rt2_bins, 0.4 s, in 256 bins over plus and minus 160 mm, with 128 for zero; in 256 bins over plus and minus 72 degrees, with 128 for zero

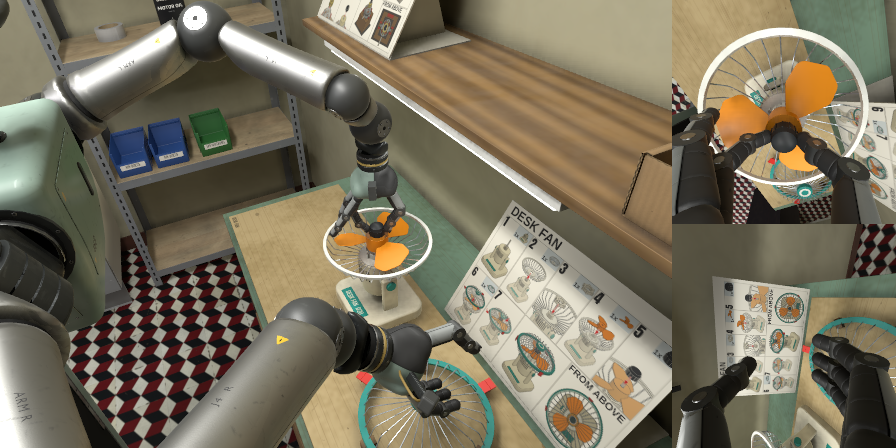R 569 -367 257, 76 -10 -64, -65 -17 -75, 64, tips 0 -41 145, 23 40 147, 0 40 147, -23 40 146. L 623 4 248, 0 -1 -100, 88 -48 0, 25, tips 0 23 145, 23 -79 145, 0 -20 146, -23 -88 140. Base. Camera 310 -695 850, 24 75 -61, 92 -37 -10

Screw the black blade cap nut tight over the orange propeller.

0 128 128 128 128 128 128 125 128 128 128 128 128 128 128 128 128 128 128 128 128 128 128 128 128 49 234 128 128 128 128 128 128 128 128 128 128 128 128 128 128 128
